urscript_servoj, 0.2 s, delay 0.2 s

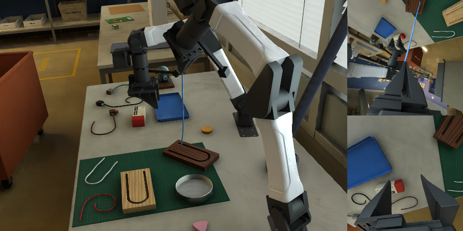R joints 0 26 72 83 88 2, 398 -294 121, -3 4 -100, 3 100 4, 75. L joints 54 16 43 75 90 11, 298 -45 335, 42 -58 -69, 72 68 -13, 2. Camera 305 888 678, 2 -89 -46, -100 0 -6
servoj([-0.0026, 0.4612, 1.2626, 1.4476, 1.5343, 0.0265]) # right
rq_move(0) # right
servoj([0.9475, 0.2853, 0.7458, 1.3077, 1.5725, 0.1901]) # left
rq_move(249) # left

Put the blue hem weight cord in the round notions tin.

servoj([0.8562, -0.0093, 1.0575, 1.2885, 1.5740, 0.0883]) # left
rq_move(255) # left
